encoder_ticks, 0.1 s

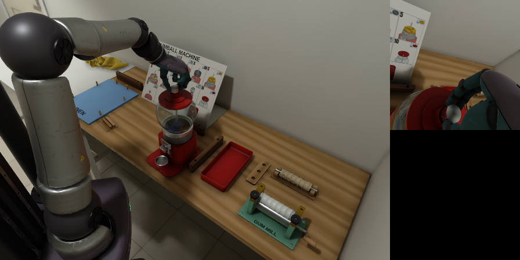R joints -63 12 3 96 -36 55 73, 332 413 326, -2 2 -100, 98 18 -2, 20, tips 14 29 124, 24 63 125, 6 65 125, -10 43 56, -22 42 51. Torso joints 685. Base. Camera 264 -356 823, 13 73 -67, 98 -18 0
1334,2188,2088,3136,1633,2671,2881,20,14,29,124,24,63,125,6,65,125,-10,43,56,-22,42,51,685,0,0,2048

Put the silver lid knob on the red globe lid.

1259,2295,2051,2997,1622,2937,3197,5,18,42,121,23,55,122,6,59,123,-10,43,56,-21,41,51,685,0,0,2048
